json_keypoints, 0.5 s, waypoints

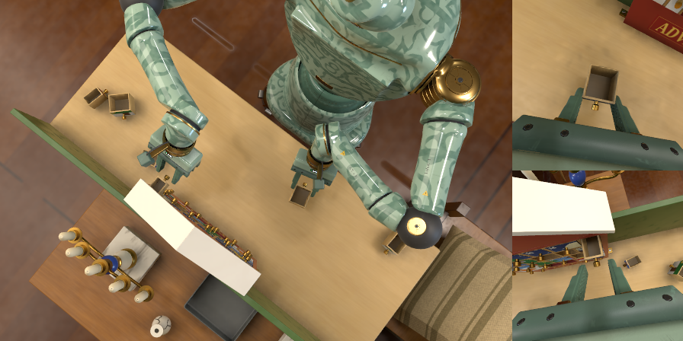R 619 -144 265, 52 1 -85, 0 -100 -1, 36. L 430 136 71, 54 14 -83, 26 -97 0, 47. Base. Camera 569 84 1335, -8 -6 -100, -62 79 0
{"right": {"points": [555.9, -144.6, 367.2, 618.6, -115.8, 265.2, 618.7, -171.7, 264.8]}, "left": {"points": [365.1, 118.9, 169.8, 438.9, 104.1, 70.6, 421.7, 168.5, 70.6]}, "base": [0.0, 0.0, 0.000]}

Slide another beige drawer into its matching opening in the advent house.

{"right": {"points": [550.5, -143.5, 364.3, 618.5, -124.0, 265.5, 618.5, -162.0, 265.4]}, "left": {"points": [365.5, 119.0, 186.7, 438.2, 109.2, 87.5, 423.5, 164.0, 87.6]}, "base": [-0.1, 0.0, 0.000]}
